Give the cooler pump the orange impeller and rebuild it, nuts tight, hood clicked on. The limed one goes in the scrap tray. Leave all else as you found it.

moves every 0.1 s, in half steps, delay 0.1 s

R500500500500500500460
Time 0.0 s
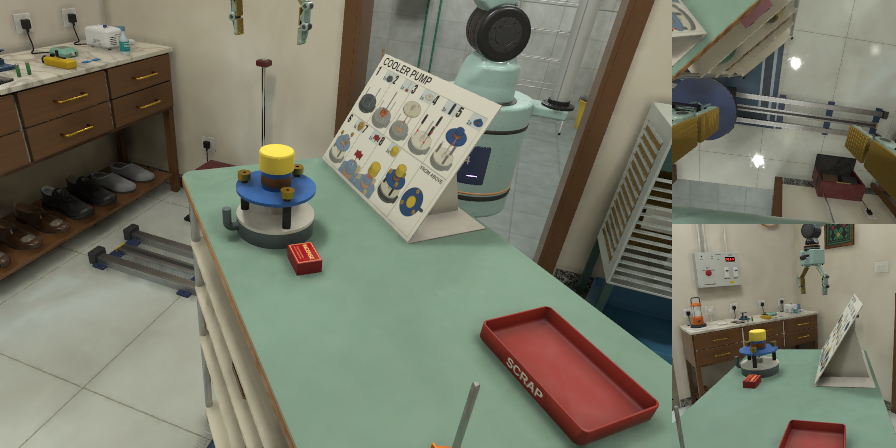C530 R458562603500600500406500535176e544397604

R501500488500508500460
R505500471500522500460
R508500443500530500460
R513500417500530500467
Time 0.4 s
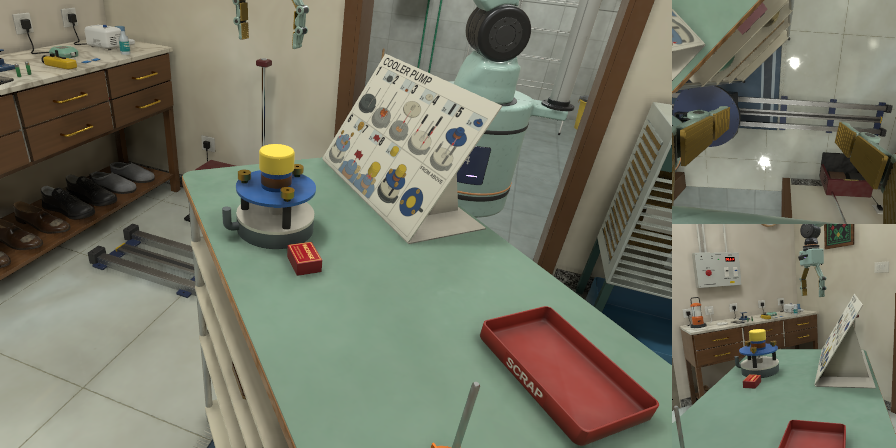C530 R458562599500600500411500545146e544397603

R517500399500530500500
R519502393498530499500
R518502395497530500500
R516500394497532500500
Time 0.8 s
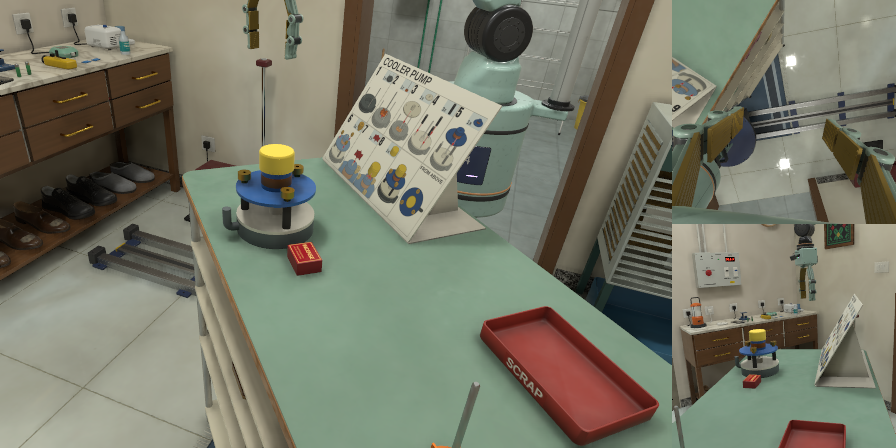C530 R462562578500600502423499564120e546396594

R517500392496532499500
R517502392496530499500
R517502392496530499500
R518500391496530499500
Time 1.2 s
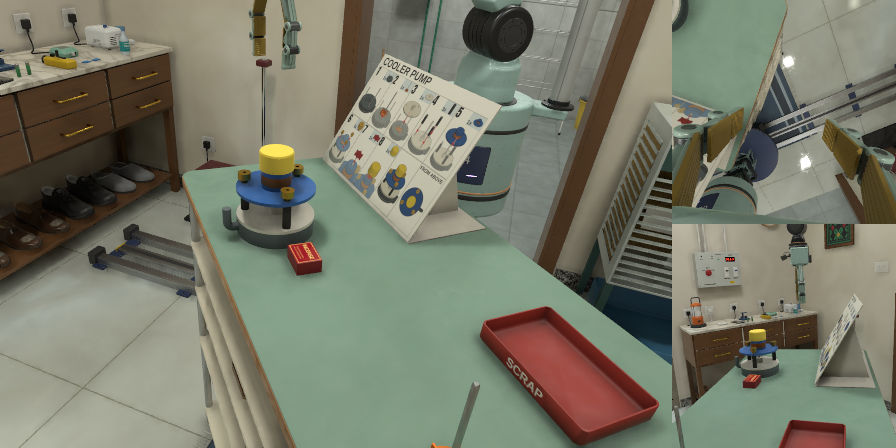C530 R466563555499600502441498580120e547397584

R516502391494530498500
R516502391493530500500
R516500391494532501500
R519500393496532499500
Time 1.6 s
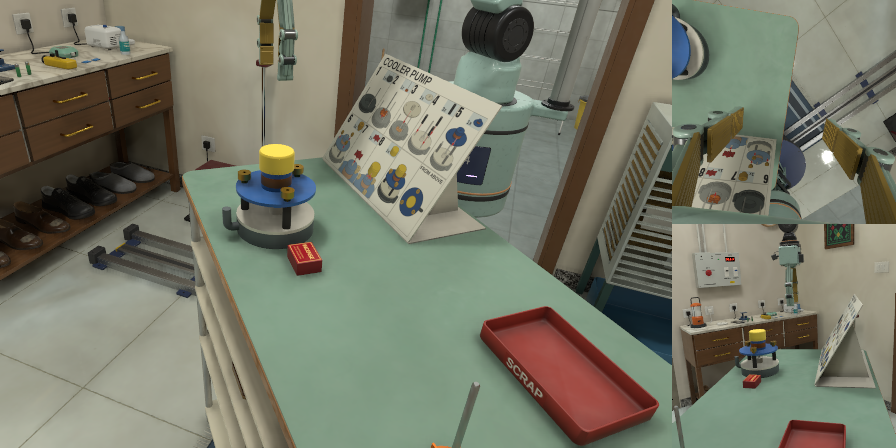C530 R470563531499600502461498592120e548399573

R517502392496530499500
R514502393494530498500
R516500391494530498500
R516502394496530499500
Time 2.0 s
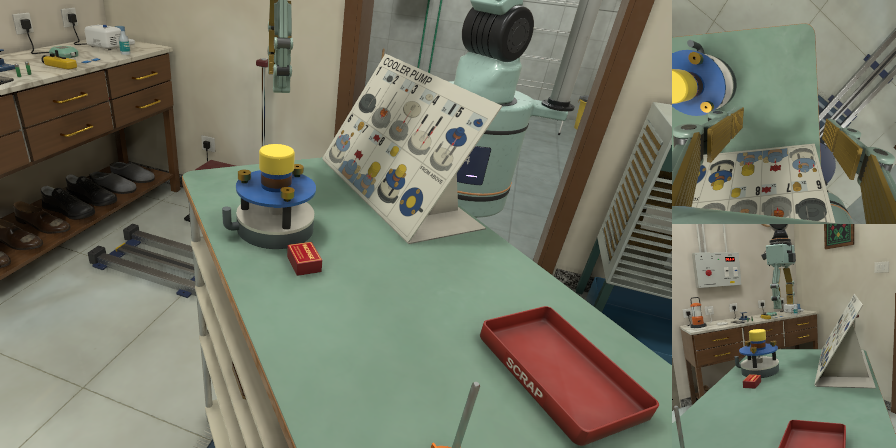C530 R474563509500600502484498599120e548402561

R517502392494532501500
R517502392494532501500
R514502393496530499500
R516502391496530499500
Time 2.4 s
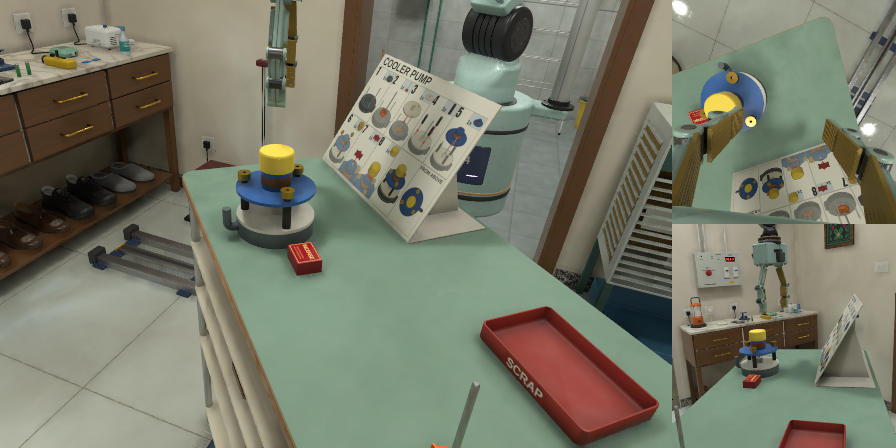C530 R478563486500600502508498600120e548406549

R515502395496530499500
R514502403494530501500
R510502422496530499500
R507500448496530499500
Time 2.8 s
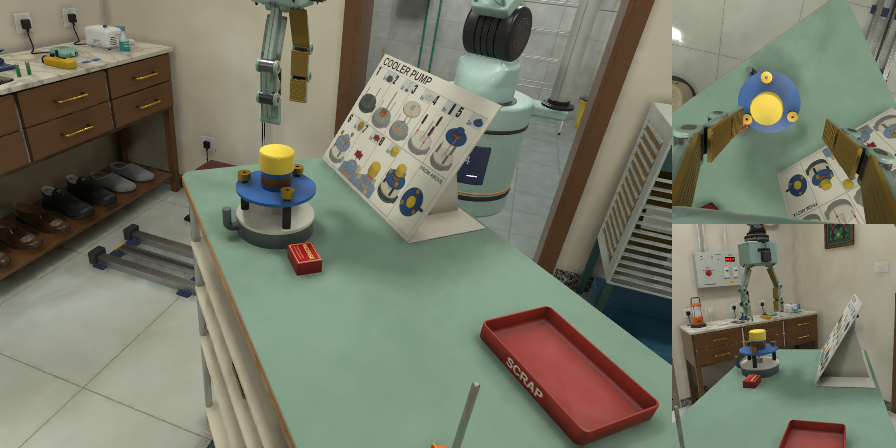C530 R481563464500600502531498595120e547412537

R502500474496522499500
R499500492496510502500
hold
hold
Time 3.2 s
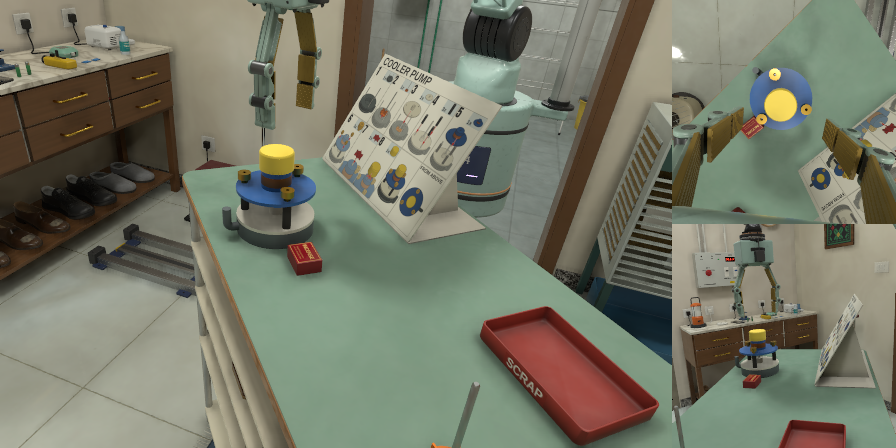C530 R482563459500600501543500590120e547414533

R499500502498500499500
hold
R497502500500502500462
R486512499500512500500
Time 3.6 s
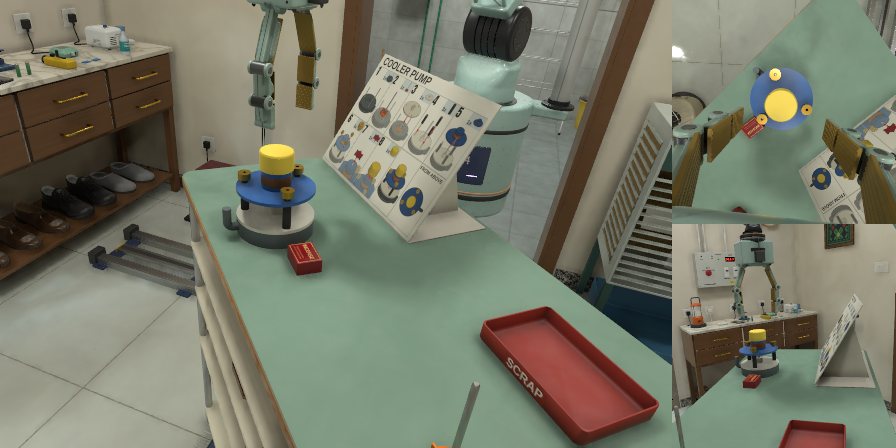C530 R482563459500600500543500590120e547414533

R476528499500524500500
R481550498498528499500
R494562498499528502500
R500562500499528502500
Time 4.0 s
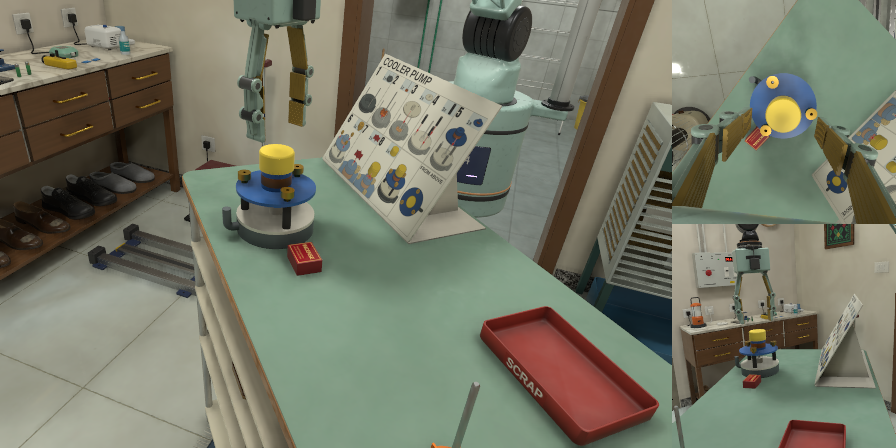C530 R478571459501600500558499581090e543418531

R501558498499528502500
R500542500499528502500
R502526501499526502500
R500512500499516502500
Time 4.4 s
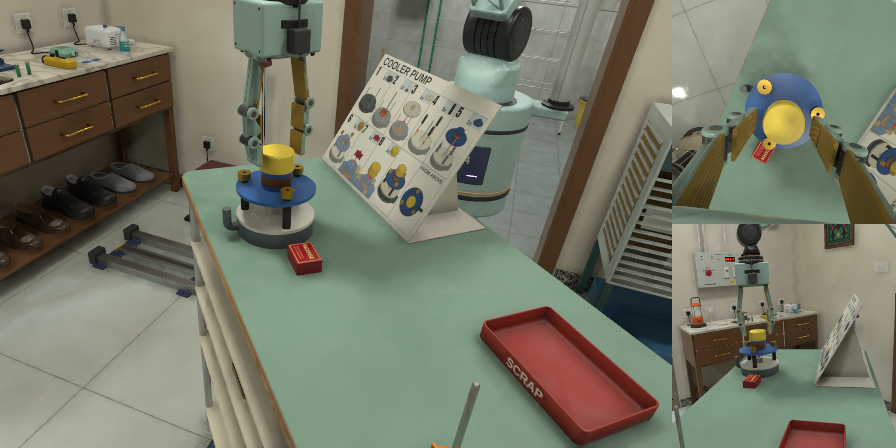C530 R478582459500600500574500567082e539422527

hold
hold
R502500501500500500460
R500500500500500500460
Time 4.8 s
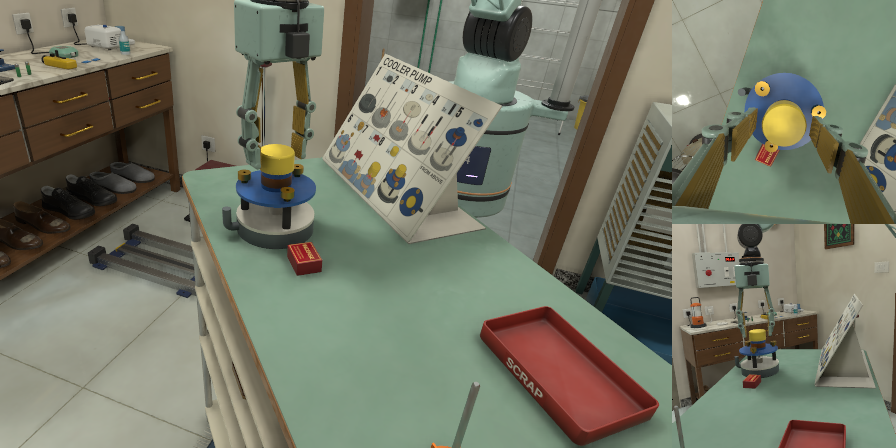C530 R478582459500600500577500564082e539423526

R500500500500500500460
R500500500500500500460
R500500500500500500460
R500500500500500500490
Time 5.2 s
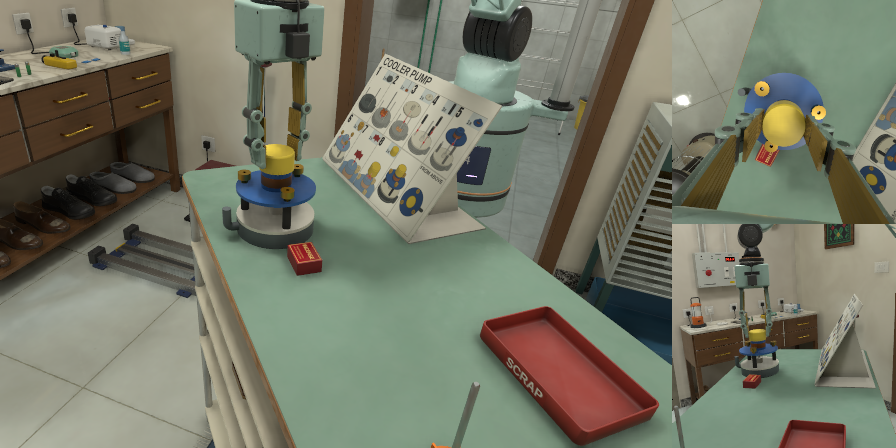C530 R478582459500600500577500564062e539423526

R500496500500500500490
R500478500500500500490
R500454500
R501426498
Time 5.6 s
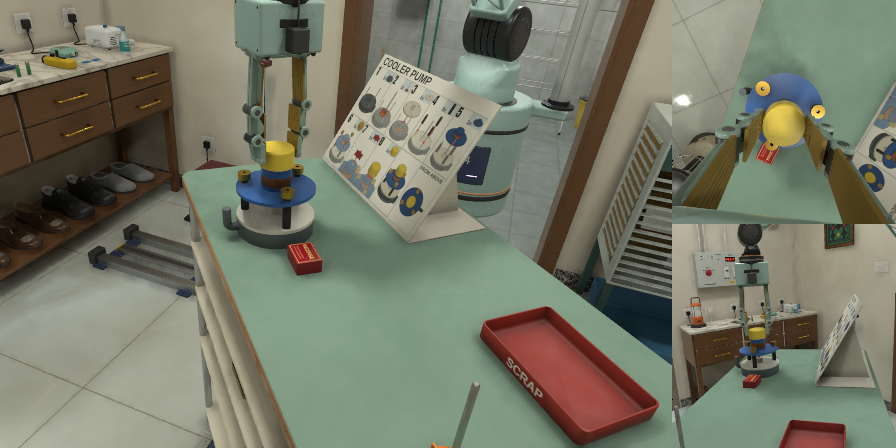C530 R478579459500600499577500564061e540422527

R500412490
R504430475
R505470454
R507522435
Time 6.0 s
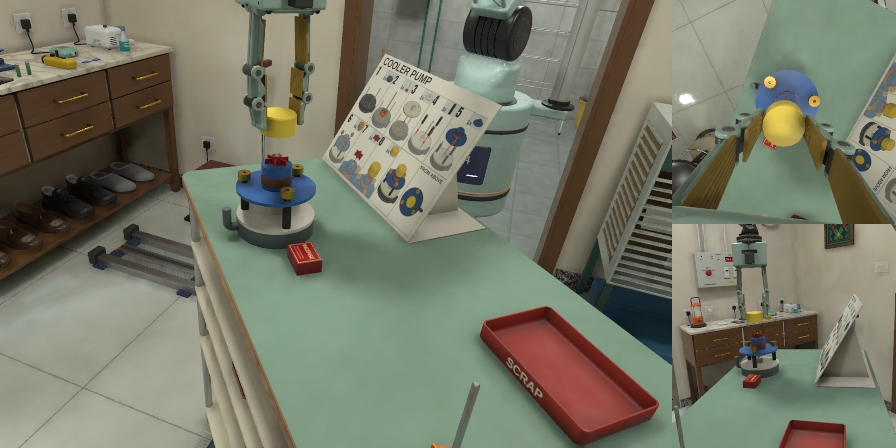C530 R479564453500600499577501563061e545417530

R510556422
R509578413
R511580413
R511578413
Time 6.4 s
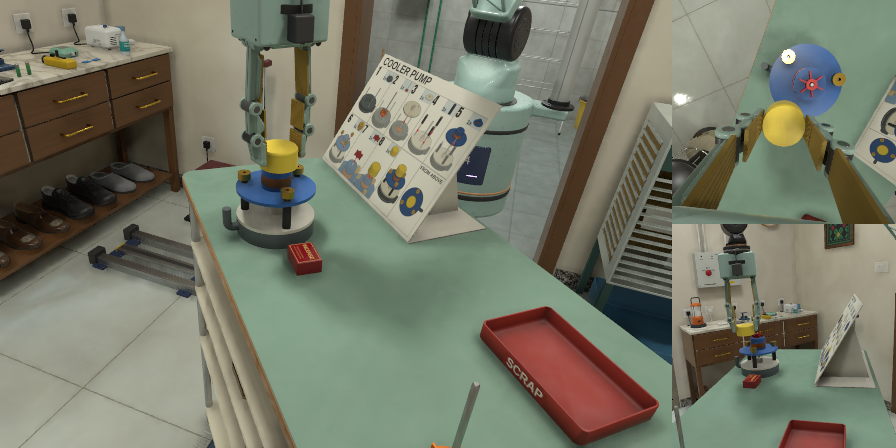C530 R481575439501600502577498563061e542426518

R510578415
R510578415
R510578415
R511580413
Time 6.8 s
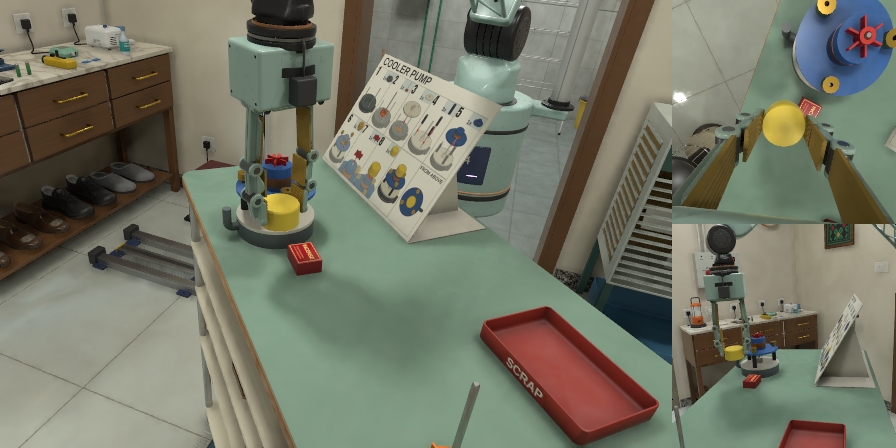C530 R483592420501600502577498563061e539441503

R509580419
R507582435
R506576456
R504558478
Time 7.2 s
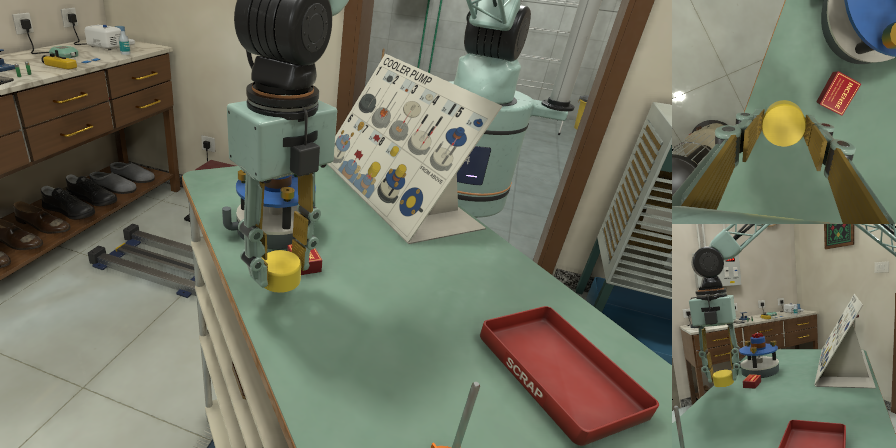C530 R485608405501600502577498564061e538458489

R500534493
R500516500
R499508502498500499520
hold
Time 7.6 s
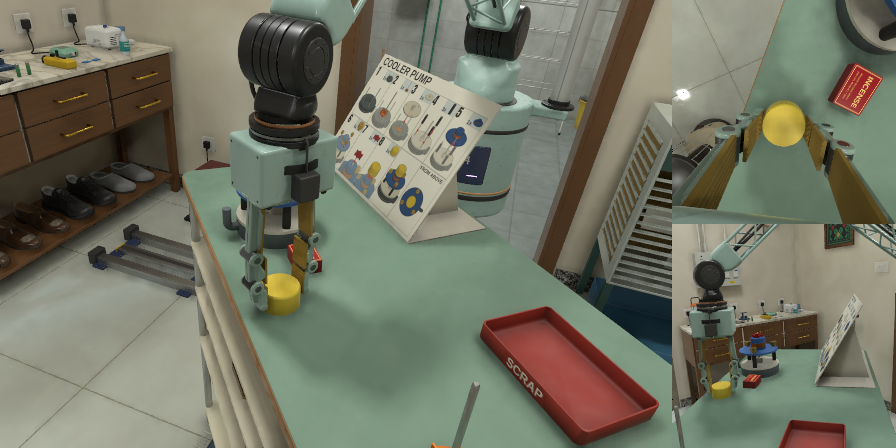C530 R486615403500600500577500564062e537463486

hold
hold
R500500500
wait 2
R500484500
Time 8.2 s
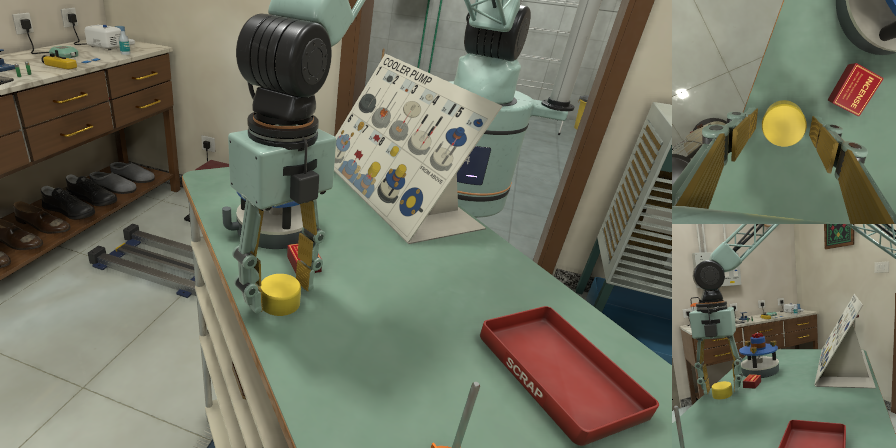C530 R486615403501600500577500564082e537463486

R500464500500500500474
R500432503
R499414504
R498404519
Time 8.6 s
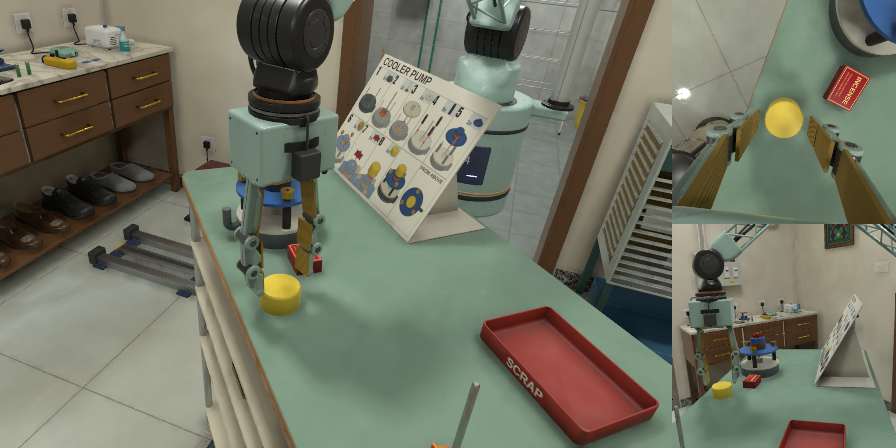C530 R486605404500600499577500564069e538459488

R496408535
R492428560
R488448579
R488464591503500500500
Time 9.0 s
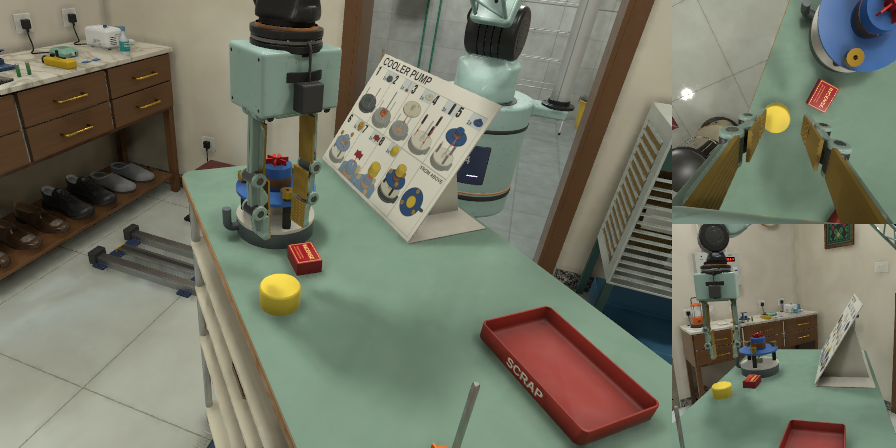C530 R484588413500600499577501564056e541445498

R489464597
R487466599
R486466597
R489468597
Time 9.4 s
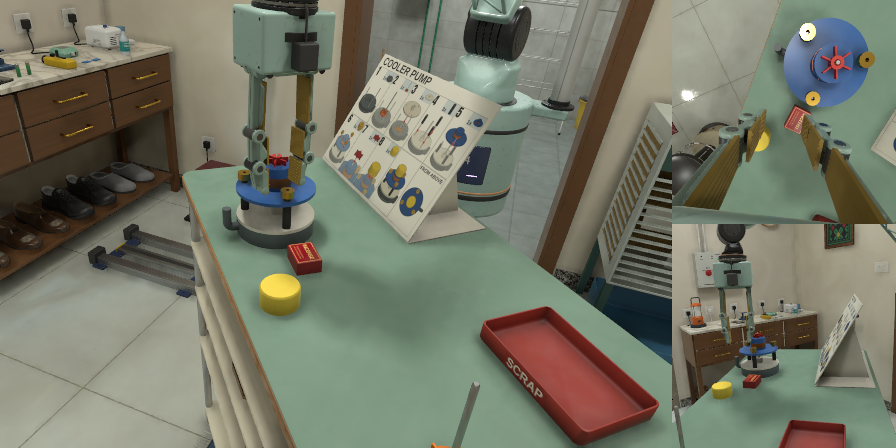C530 R481579436499600498577502564056e542429515

R489468597
R489474590
R490484578
R493500552
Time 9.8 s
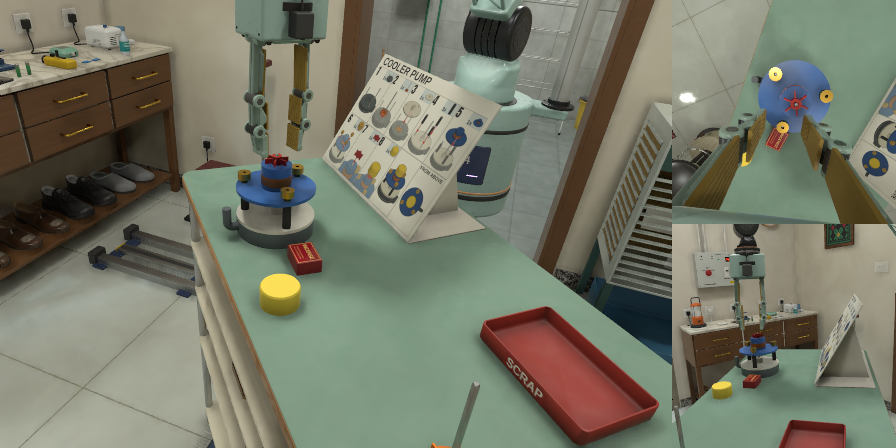C530 R479574455499600498577502564056e543419528

R495512526
R498514509
hold
hold
